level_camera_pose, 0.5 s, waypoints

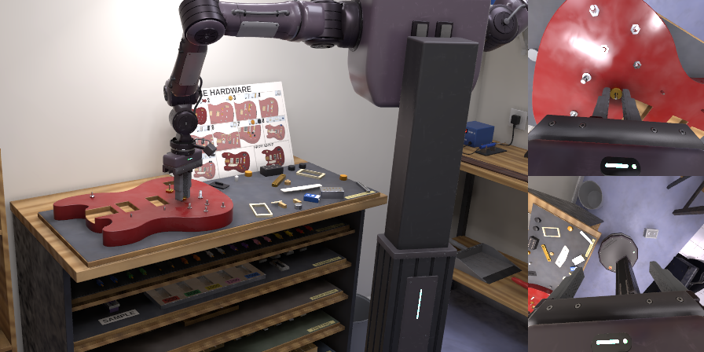R 508 275 1914, -1 100 0, 94 0 -33, 110. L -190 637 1672, 0 100 0, -56 0 -83, 20. Base. Camera 714, 2 32 95, 100 -5 0
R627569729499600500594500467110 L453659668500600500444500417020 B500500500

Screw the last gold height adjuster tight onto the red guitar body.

L453659668500600500400500492000
